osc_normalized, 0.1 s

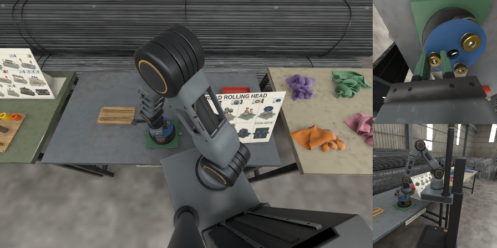R 336 167 114, 0 0 -100, 97 -24 0, 25. Base. Head -20 63. Camera -1 145 800, 43 -16 -89, -34 -94 0

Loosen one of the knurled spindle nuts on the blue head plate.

[0.000, 0.000, 0.000, 0.003, 0.000, 0.359, 1.00, 0.000, 0.000, 0.000, 0.000, 0.000]
